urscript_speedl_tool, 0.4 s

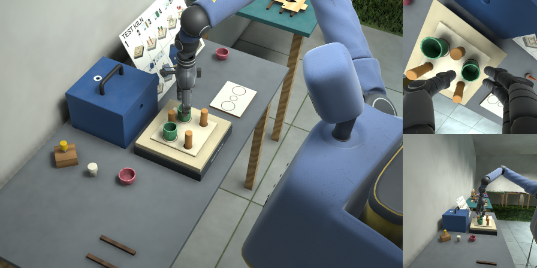R -1 1221 1283, 0 100 -1, -7 1 100, 60, tips 0 -42 177, 15 40 178, -15 40 178. Base. Camera 2164, 3 73 68, 100 -5 0

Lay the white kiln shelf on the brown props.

speedl(in_tool([-0.052, 0.043, -0.037, -0.01, -0.01, 0.62]), a=5)
rq_move(85)
set_thumb([0.000, -0.057, 0.000])
set_index([0.000, 0.057, 0.000])
set_middle([0.000, 0.057, 0.000])
set_base([0.000, 0.000, 0.000])
